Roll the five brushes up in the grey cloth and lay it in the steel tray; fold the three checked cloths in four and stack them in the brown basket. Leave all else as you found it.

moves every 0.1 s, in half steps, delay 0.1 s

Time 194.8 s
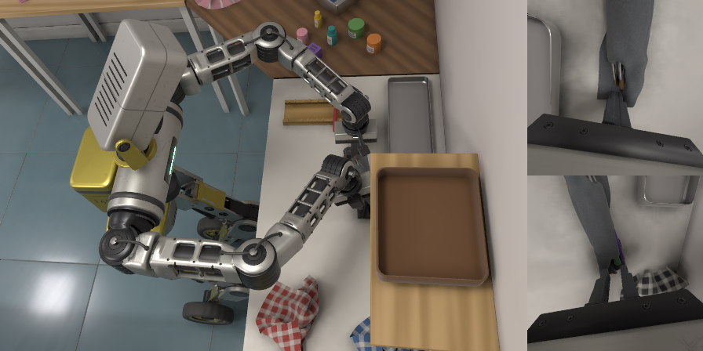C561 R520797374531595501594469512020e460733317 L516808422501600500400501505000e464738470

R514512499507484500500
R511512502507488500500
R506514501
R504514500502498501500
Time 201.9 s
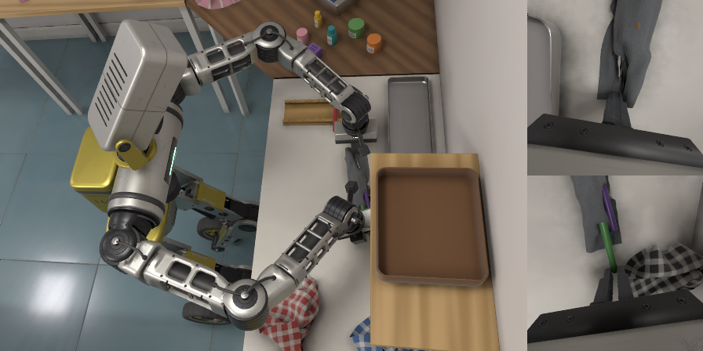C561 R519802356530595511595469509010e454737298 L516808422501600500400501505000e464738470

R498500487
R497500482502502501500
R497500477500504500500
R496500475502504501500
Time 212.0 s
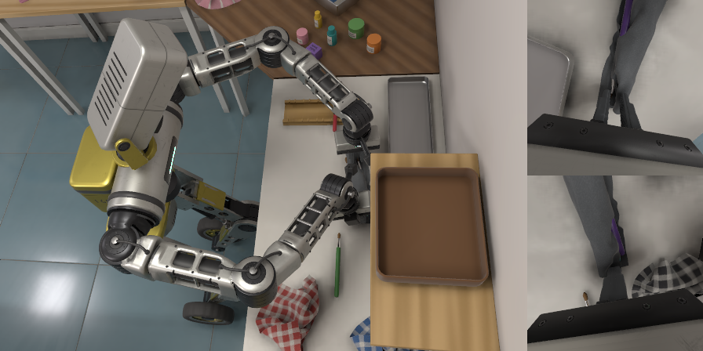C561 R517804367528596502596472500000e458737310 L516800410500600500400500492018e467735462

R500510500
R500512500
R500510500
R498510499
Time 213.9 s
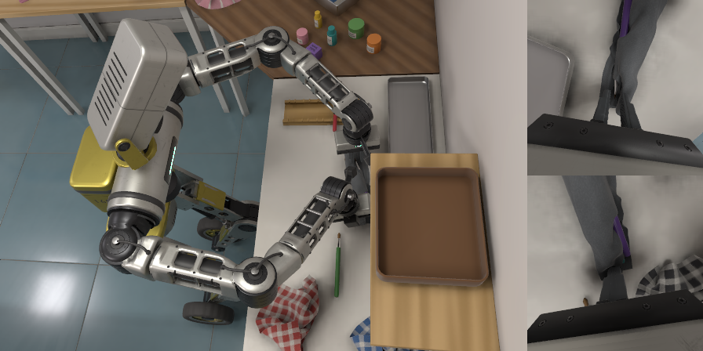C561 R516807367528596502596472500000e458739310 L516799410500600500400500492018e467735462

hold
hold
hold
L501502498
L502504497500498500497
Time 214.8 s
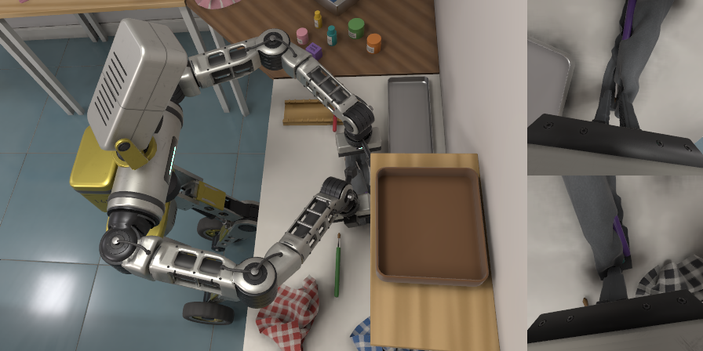C561 R516808367528596502596472500000e458739310 L517801409500600500401500489015e468735461

L501512494500496500500
L498510496
L497508498
L497508498
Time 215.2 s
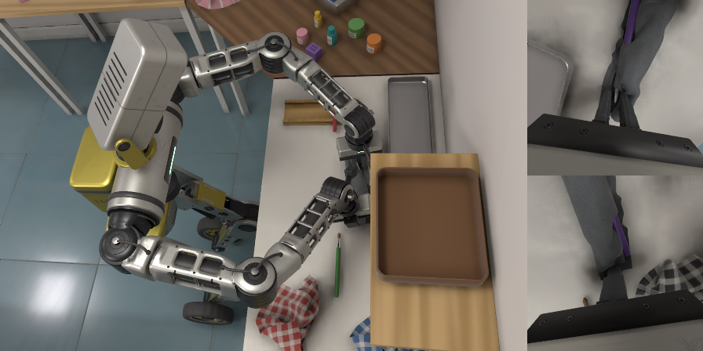C561 R516808367528596502596472500000e458739310 L517803408500600500401500487015e468737459

L497508501
L497508501
L497510501
L500510500
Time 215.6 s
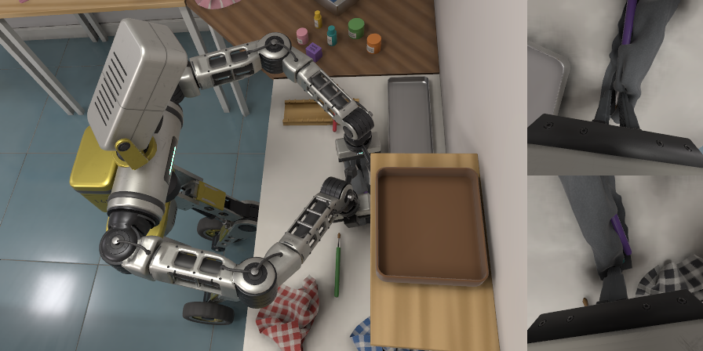C561 R516808367528596502596472500000e458739310 L516805408500600500401500487015e468737459

L500510500
L500508500
L500506500
L500504500
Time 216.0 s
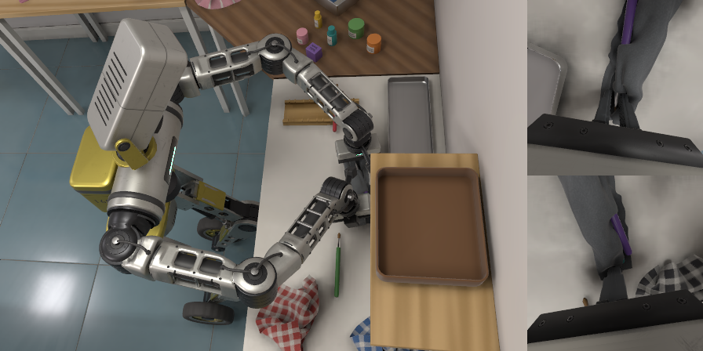C561 R516808367528596502596472500000e458739310 L516807408500600500401500487015e468738459

hold
hold
L500502500
L500502500500500500497
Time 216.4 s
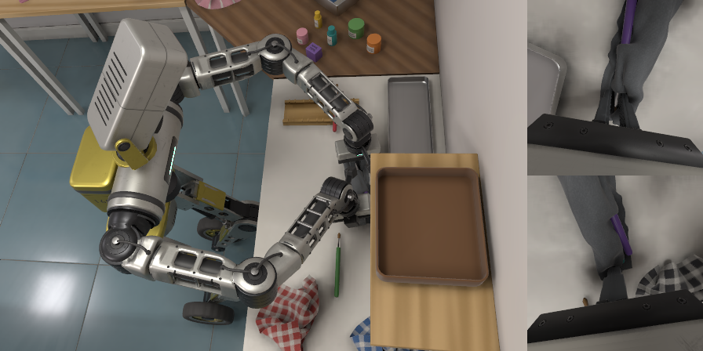C561 R516808367528596502596472500000e458739310 L516807408500600500401500487015e468739459

hold
L500500500500500500497
hold
L500500500500500500497
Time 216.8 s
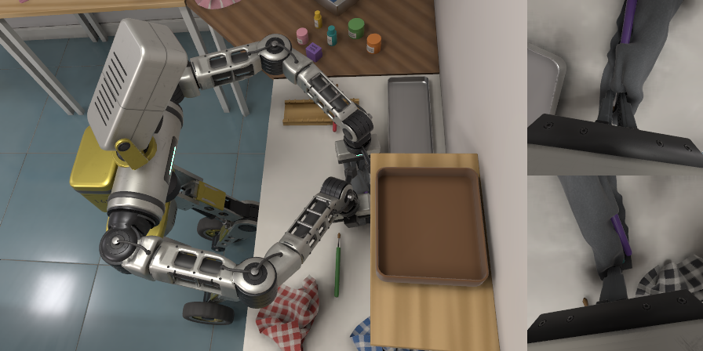C561 R516808367528596502596472500000e458739310 L516807408500600500401500487010e468739459

hold
hold
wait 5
L500498500
L502496501
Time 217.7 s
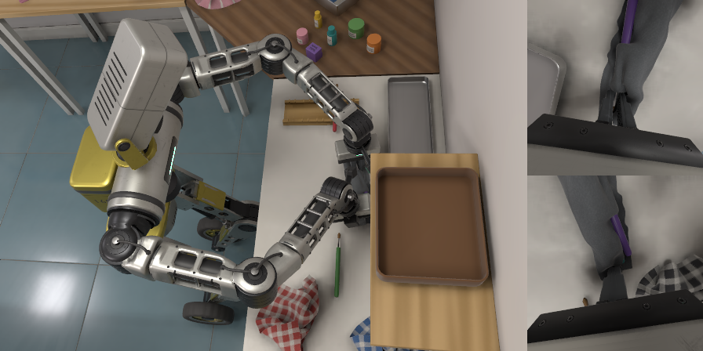C561 R516808367528596502596472500000e458739310 L516807408500600500401500487009e468739459

L502492501
L502490501
L499490502500498500500
L500492504
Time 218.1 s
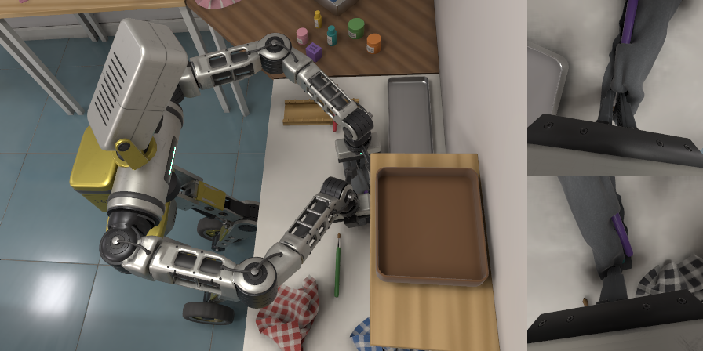C561 R516808367528596502596472500000e458739310 L516806408500600500401500487009e468738460

L501492505
L500494507
L499496509
L499498509
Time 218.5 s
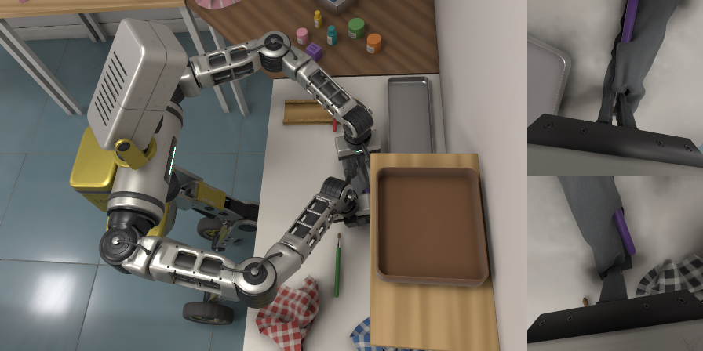C561 R516808367528596502596472500000e458739310 L516804409500600500401500486009e467737461

L499498509
L500498512
L500498512
L499498509
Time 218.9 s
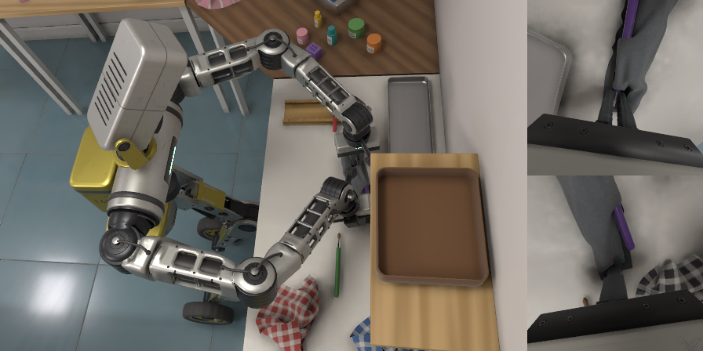C561 R516808367528596502596472500000e458739310 L516803411500600500401500487009e467737463

hold
L501500503
hold
hold
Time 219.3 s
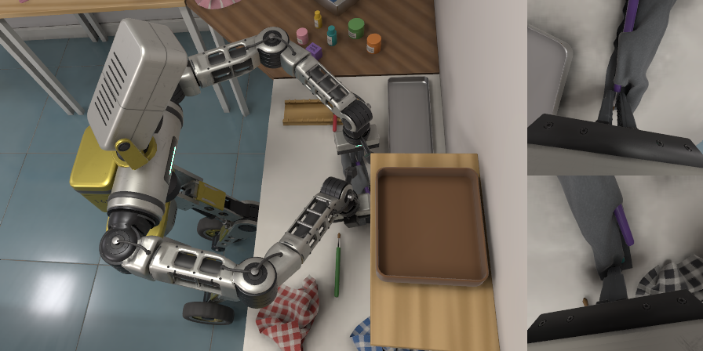C561 R516808367528596502596472500000e458739310 L516803412500600500401500487009e467737464

hold
hold
hold
hold
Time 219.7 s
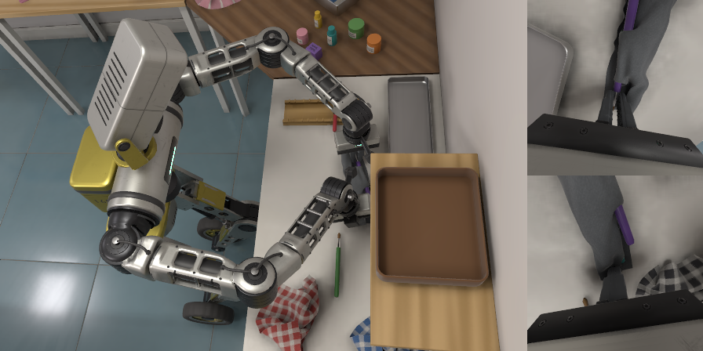C561 R516808367528596502596472500000e458739310 L516803413500600500401500487009e467737464

L499500502
L500500504
L500498512498502499500
L500498516
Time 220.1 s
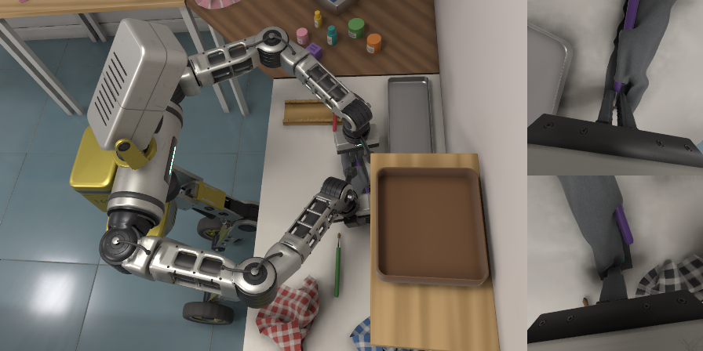C561 R516808367528596502596472500000e458739310 L516803413500600500401500487009e466737465

L501498519500502500500
L501498519500504500500
L500496521
L499498522499502502500
